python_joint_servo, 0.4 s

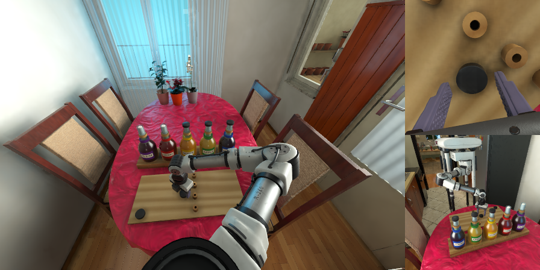R joints 58 93 -112 127 78 -70 117, 610 12 799, 1 0 -100, -73 -68 -1, 58. Torso joints 664. Base. Head -11 40. Camera 253 -17 1465, 75 -15 -64, -20 -98 0
arm.servo_j([1.018, 1.629, -1.963, 2.209, 1.363, -1.222, 2.039])
arm.gripper.move(0.058)
torso.move(0.664)
base.move(0.000, 0.000, 0.000)
head.move(-0.199, 0.698)

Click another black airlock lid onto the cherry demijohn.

arm.servo_j([1.010, 1.602, -1.994, 2.192, 1.326, -1.211, 2.042])
